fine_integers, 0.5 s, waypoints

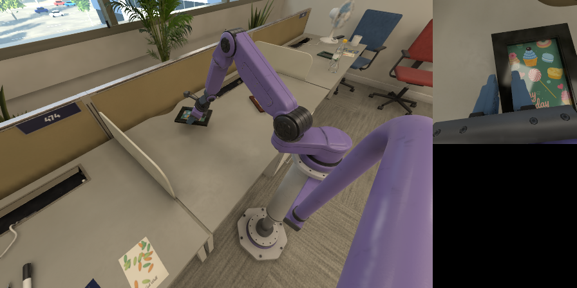R 601 61 94, 52 21 -83, 50 -86 9, 24. Camera 32 482 674, 44 -50 -75, -74 -67 0
60058,6076,9432,-28310,-8025,-8992,2392

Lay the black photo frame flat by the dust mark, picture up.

65206,12269,6302,-28296,-8080,-9057,0
